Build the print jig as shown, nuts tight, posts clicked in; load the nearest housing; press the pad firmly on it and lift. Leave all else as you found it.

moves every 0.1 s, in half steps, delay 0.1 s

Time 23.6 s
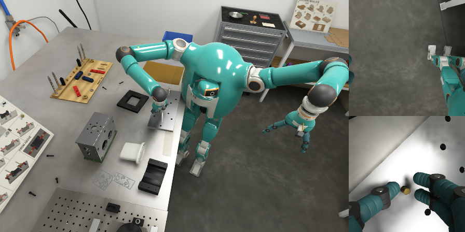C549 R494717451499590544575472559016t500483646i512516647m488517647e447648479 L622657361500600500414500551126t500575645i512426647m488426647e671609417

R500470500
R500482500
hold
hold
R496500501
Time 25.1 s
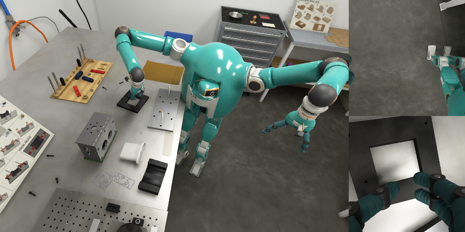C549 R457711471488593535550475583017t500483646i512516647m488517647e439640516 L622657361500600500414500551126t500575645i512426647m488426647e671609417

R407496546498474501500
R407498549498474501500
R406496547498474501500
R407496549498474501500
R408498548498474501500
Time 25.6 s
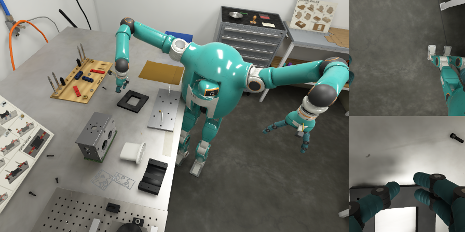C549 R431710484480593530529477593017t500483646i512516647m488517647e443636537 L622657361500600500414500551126t500575645i512426647m488426647e671609417

R407498546497474502500
R407496546498476501500
R407496549500476503500
R407498549500474503500
R407498549500474503500
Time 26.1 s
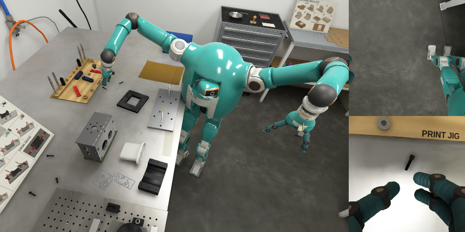C549 R405709498473593523506478597017t500483646i512516647m488517647e449633549 L622657361500600500414500551126t500575645i512426647m488426647e671609417

R408496548500474503500
R407496546501474504500
R407496549501474504500
R408498548501476504500
R408498548502476506500
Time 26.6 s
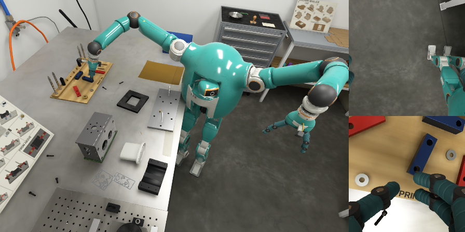C549 R379708511466593516484477596017t500483646i512516647m488517647e450633552 L622657361500600500414500551126t500575645i512426647m488426647e671609417

R407498546502474506500
R406498547504474505500
R407498546504476505500
R413498544502478506500e476524458
R419500542502478506500
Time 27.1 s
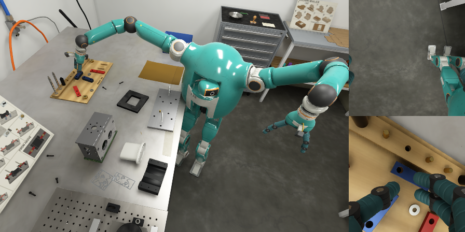C549 R354707525460591511463473589017t500483646i512516647m488517647e446638546 L622657361500600500414500551126t500575645i512426647m488426647e671609417

R437510529502482506500
R461534518502490503500
R480530507
R494514502501498502500
hold
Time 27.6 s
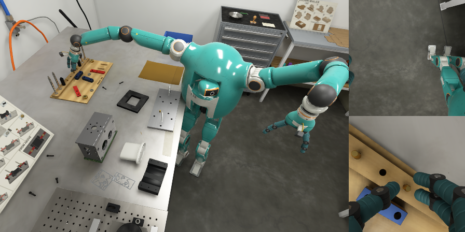C549 R341711531456590507455471584017t500483646i512516647m488517647e440647535 L622657361500600500414500551126t500575645i512426647m488426647e671608418

R502500499500500500500
hold
hold
R498510501
R498524507499500498500
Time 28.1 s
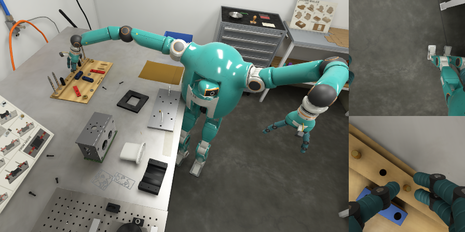C549 R342712531456589507455471584017t500483646i512516647m488517647e441647535 L622657361500600500414500551126t500575645i512426647m488426647e671608418

R494532509
R494530509
R496522505
R500508503
Rt500499500
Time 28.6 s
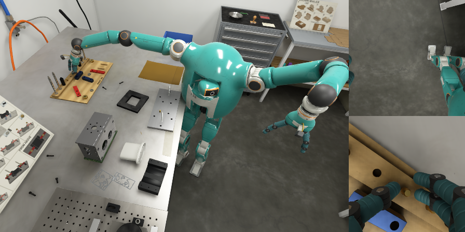C549 R340718533456590507454472584016t500484645i512516647m488517647e439653533 L622657361500600500414500551126t500575645i512426647m488426647e671608418

hold
Rt500500501i500498500m500498500
Rt500503501i500495500m500494500
Rt500504501i500495500
Rt500505500i500495500m500494500
Rt500505500i500495500m500494500
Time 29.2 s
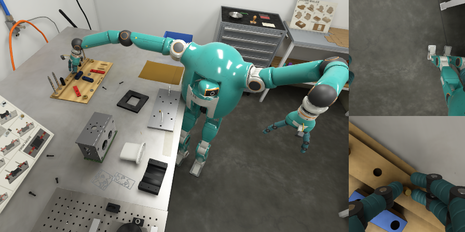C549 R341718533457590507454472584008t500487646i512512647m488512647e439653533 L622657361500600500414500551126t500575645i512426647m488426647e671608418

Rt500505500i500495500m500494500
Rt500499500i500494500m500499499
Rt500502499i500499499m500496498
Rt500505498i500498499m500494497
Rt500505498
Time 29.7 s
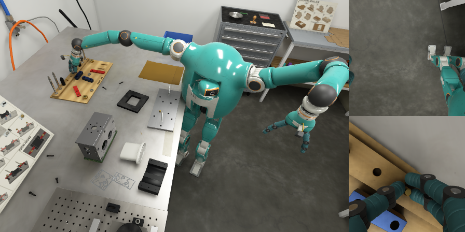C549 R341718533457590507454471584002t500489646i512506646m488510647e439653533 L622657361500600500414500551126t500575645i512426647m488426647e671608418

Ri500499499
hold
Rt500503499
Ri500501500
R500492500
R500482500
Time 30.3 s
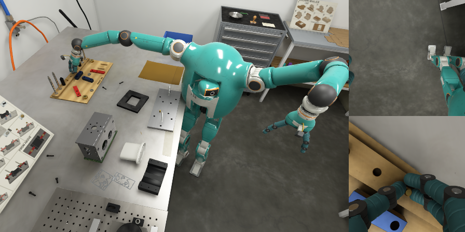C549 R341718533457590507454471584000t500490645i512505645m488510647e439653533 L622657361500600500414500551126t500575645i512426647m488426647e671608418

R500470500
R500462500
R500470500
R500486500
hold
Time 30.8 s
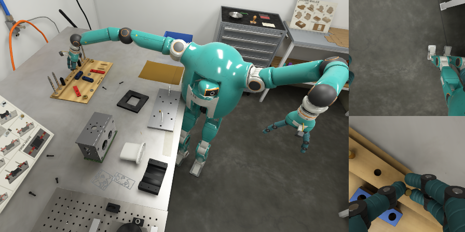C549 R341711533457590507454471584001t500490646i512506645m488510647e440649534 L622657361500600500414500551126t500575645i512426647m488426647e671608418

hold
R521494487500508500500
R545488477500516500500
R569482469500522500500
R586480459500528500500
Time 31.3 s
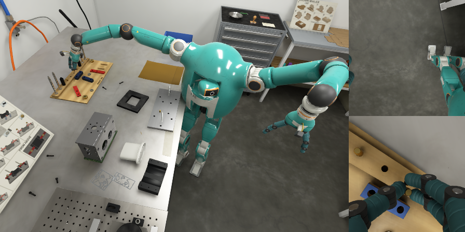C549 R345710530457590509459471587001t500490646i512506645m488510647e442643539 L622657361500600500414500551126t500575645i512426647m488426647e671608418

R594478453500532500500
R595476450499532498500
R596478452500532497500
R596480452500532497500
R598482451499532498500t500504498i500499500
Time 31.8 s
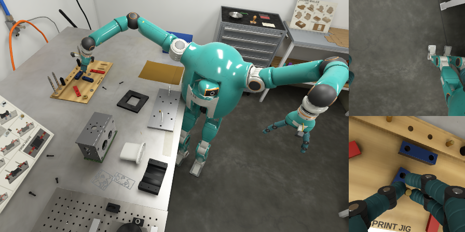C549 R370704518461590521485472595001t500490646i512506645m488510647e450633551 L622657361500600500414500551126t500575645i512426647m488426647e671608418

R598486451500532497500m500493498
R598488451500534497500
R598490451500534497500
R599492452500534497500
R600494451500534497500
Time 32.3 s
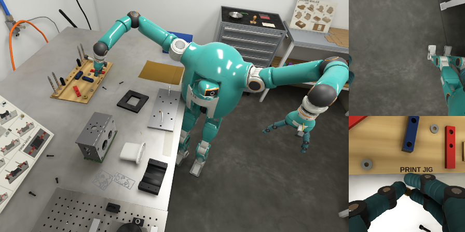C549 R396699505468590531514473595000t500490645i512505645m488510648e450632551 L622657361500600500414500551126t500575645i512426647m488426647e671608418

R598496451500532497500
R598496451500532497500
R598498451501534494500e482500451 Le500502500
R599500449502534496500e483496446
R601500448500534497500
